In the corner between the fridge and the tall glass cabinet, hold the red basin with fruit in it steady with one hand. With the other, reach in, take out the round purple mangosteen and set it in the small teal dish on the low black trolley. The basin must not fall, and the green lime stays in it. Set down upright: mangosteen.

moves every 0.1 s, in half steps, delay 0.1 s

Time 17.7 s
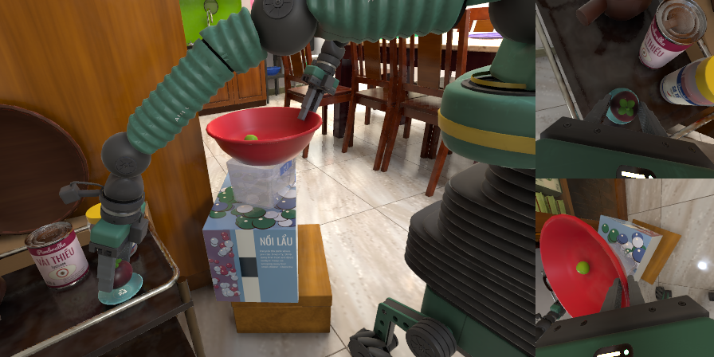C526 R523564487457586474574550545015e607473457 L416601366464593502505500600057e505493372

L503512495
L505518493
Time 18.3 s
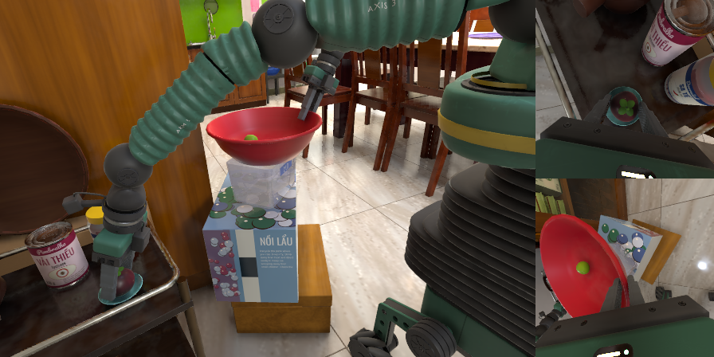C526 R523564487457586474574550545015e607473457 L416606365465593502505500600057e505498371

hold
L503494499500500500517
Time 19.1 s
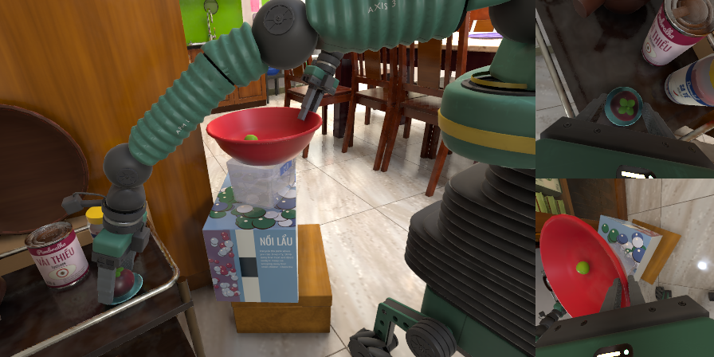C526 R523565487457587474574550545023e607474457 L416605365465594502505500600074e505498371

L511448498
R504490501 L516426499
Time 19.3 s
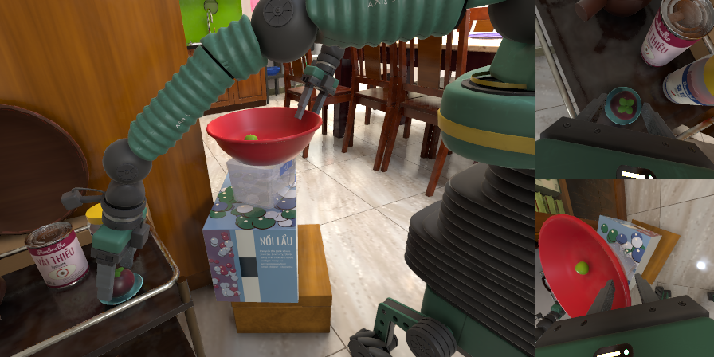C526 R523565487457587474574550545045e607474457 L416603365464593502505500600074e505494372

R509482504 L523412499
R519466508 L526410498
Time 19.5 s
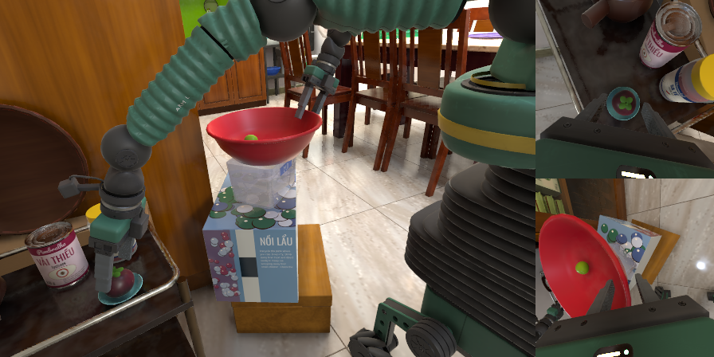C526 R523564487458587474574550545045e607473457 L418596365464593502505500600074e506486373

R530446513e510464500 L526418498
R534430518e516456499 L521436498
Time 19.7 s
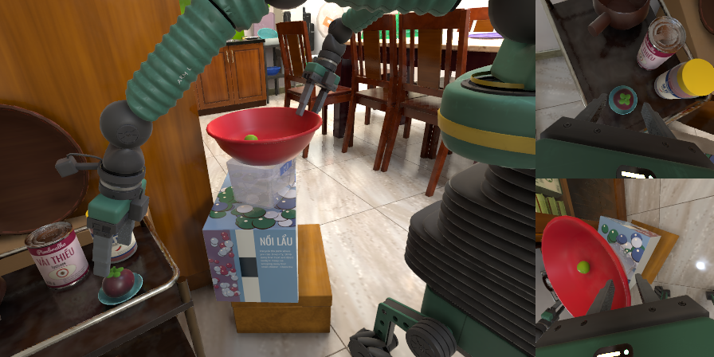C526 R524561487458587474574550545045e608471457 L420586365464593502505500600074e508476374

R535428519e519458501 L516456499
R530438516e516468501 L510476500
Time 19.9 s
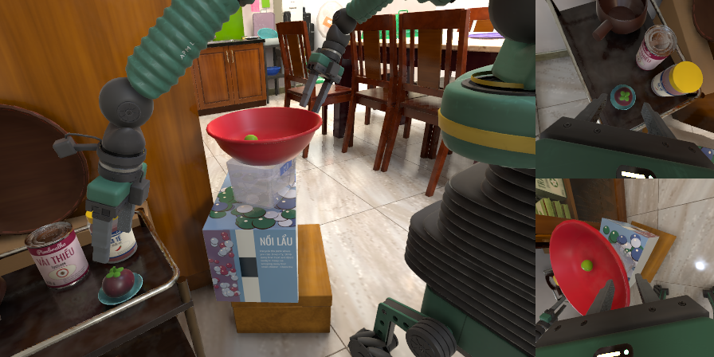C526 R529552490457587475574550545045e611462457 L423578365464593502505500600074e510468375

R522458510
R513476506
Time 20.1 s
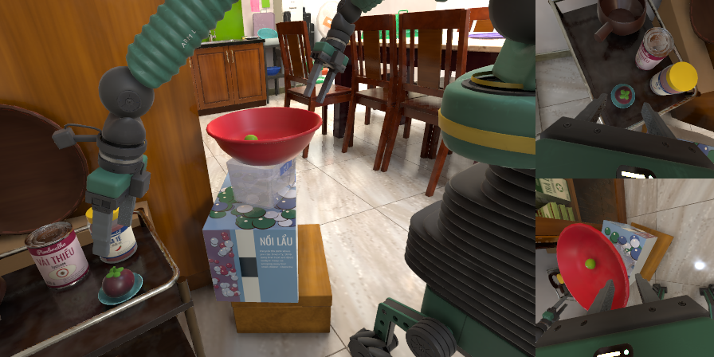C526 R531548491457587475574550545045e612460457 L423577365464593502505500600074e510467375

hold
R504496501
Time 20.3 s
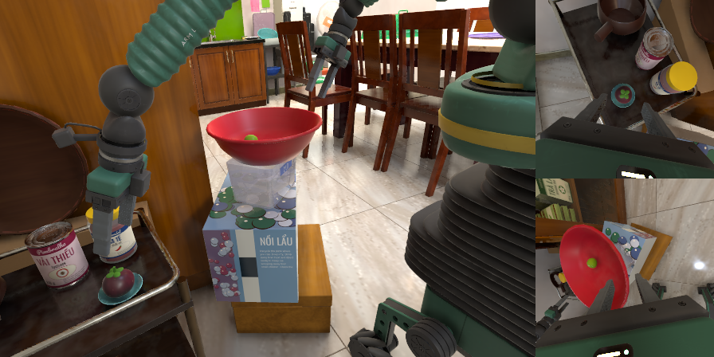C526 R532545492457587475574550545045e613459457 L423577365465593502505500600074e510467375

hold
hold
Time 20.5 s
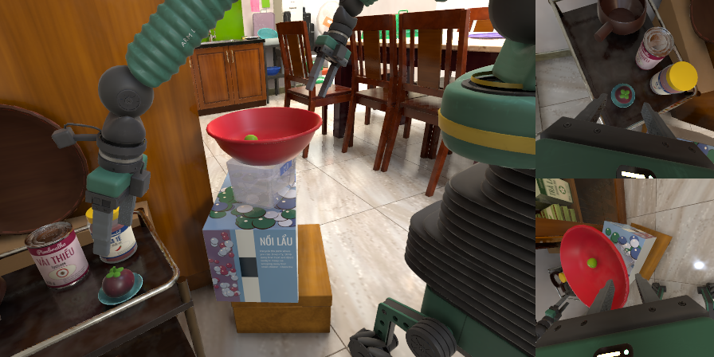C526 R532545492457587475574550545045e613459457 L423577365465594502505500600074e510467375

hold
hold
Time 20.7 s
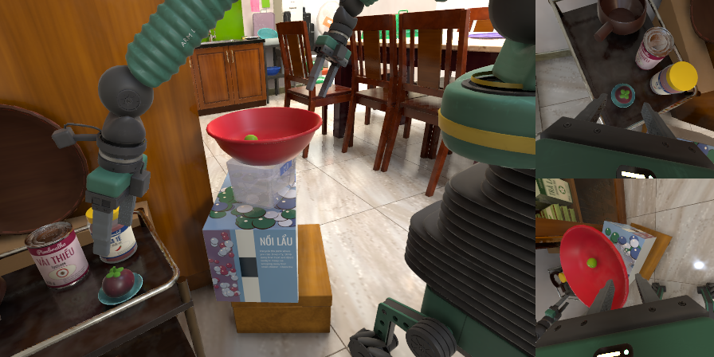C526 R532545492458587474574550545045e613459457 L423577365465594502505500600074e510467375

hold
hold
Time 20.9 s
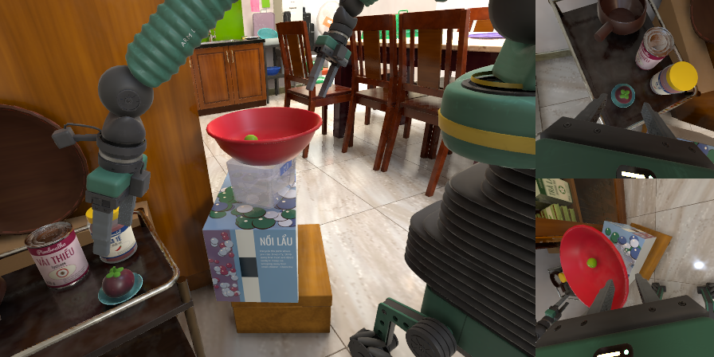C526 R532545492458587474574550545045e613459457 L423577365465594502505500600074e510467375

hold
hold
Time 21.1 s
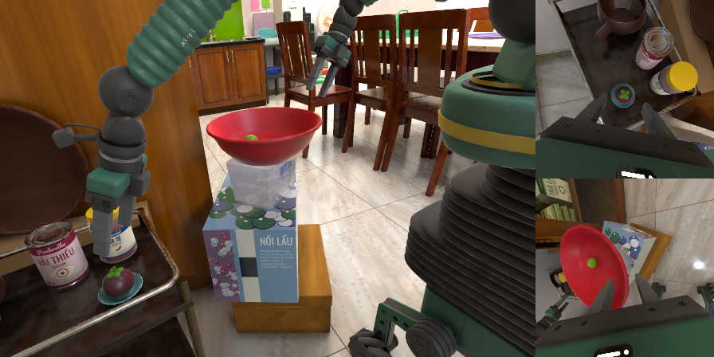C526 R532545492458587474574550545045e613459457 L423577365465594502505500600074e510467375

hold
hold
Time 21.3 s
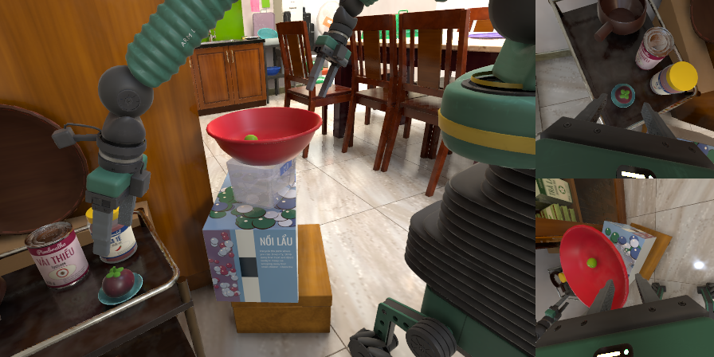C526 R532545492458587474574550545045e613459457 L423577365465593502505500600074e510467375

done
